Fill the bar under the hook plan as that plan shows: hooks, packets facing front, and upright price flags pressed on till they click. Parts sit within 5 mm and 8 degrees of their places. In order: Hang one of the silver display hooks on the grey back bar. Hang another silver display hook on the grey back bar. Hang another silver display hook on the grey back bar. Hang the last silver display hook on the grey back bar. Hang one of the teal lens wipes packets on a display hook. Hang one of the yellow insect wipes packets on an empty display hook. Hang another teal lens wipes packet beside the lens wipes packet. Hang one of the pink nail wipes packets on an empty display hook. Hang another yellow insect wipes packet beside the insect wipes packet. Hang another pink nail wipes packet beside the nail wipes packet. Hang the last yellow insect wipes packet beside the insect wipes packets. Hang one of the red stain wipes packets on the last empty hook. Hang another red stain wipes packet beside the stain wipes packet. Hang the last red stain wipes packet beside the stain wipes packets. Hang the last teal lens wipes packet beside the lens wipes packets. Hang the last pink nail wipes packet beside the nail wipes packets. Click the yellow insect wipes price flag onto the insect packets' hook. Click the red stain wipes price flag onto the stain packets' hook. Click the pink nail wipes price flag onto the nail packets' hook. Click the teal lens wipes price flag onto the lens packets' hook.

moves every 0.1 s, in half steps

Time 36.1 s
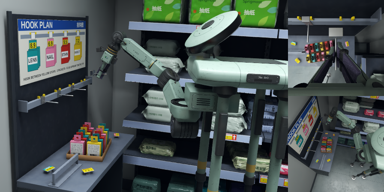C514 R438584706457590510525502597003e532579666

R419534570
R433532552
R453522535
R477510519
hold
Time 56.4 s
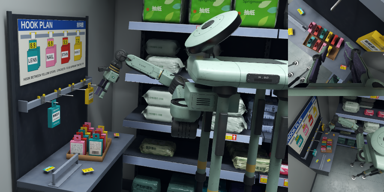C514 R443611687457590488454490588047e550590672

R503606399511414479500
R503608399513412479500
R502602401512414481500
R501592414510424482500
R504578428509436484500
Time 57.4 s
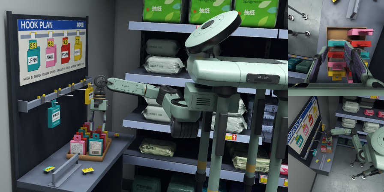C514 R445646654499598479400501508047e534603673

hold
R494518498
R491538496499502502500
R492550492
R497546492502502501485
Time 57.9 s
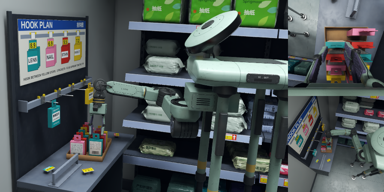C514 R444652654498598479400500509047e534606674

R499530493
R499514497500500500500
hold
hold
hold
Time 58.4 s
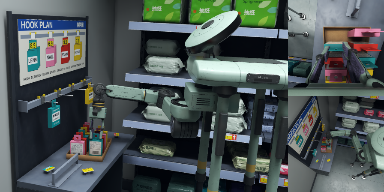C514 R443656653498598479400500509035e534608674

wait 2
R500484500
R501464498500502500500
R500448494500508500500
R499440487500518500500
R498428473500534500500
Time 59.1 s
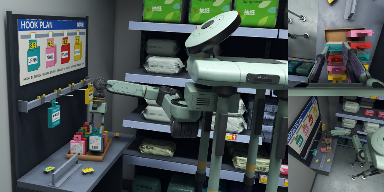C514 R443648652497598479401500513035e534603673

R497416460500552500500
R494400448500566500500
R490388442498578499500e503410477
R478392433498582499500
R463410428498580499500e467432471
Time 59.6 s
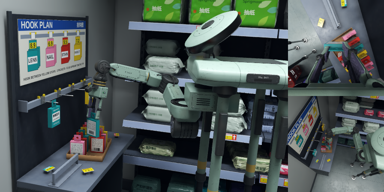C514 R441621638486598485427500568035e535584669

R442428420499582502500e430464471
R425442415500584500500e403480466
R415452413500582500500e391472450
R412454409499582502500e385472439
R418460416499576502500e396474433
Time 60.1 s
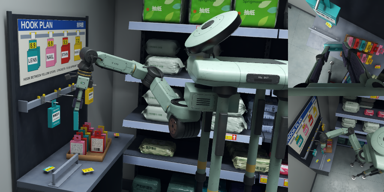C514 R423606616480598498491500600035e510575657

R431468432499564502500e408488436
R451478451499546502500e433494448
R471488471499528502500e463496469
R486492488499514502500
hold
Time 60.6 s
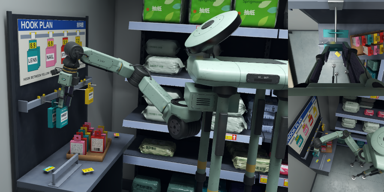C514 R411600604480598505527500596035e496572645

hold
hold
R490502502503500499500
R476502505503502497500
R462502508
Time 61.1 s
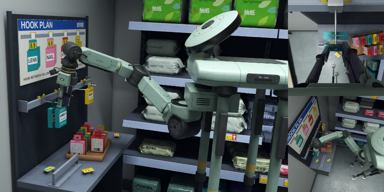C514 R410601605480598506527499596035e494572644

R454502511
R453502513
R453502513
R460502512
R471504507
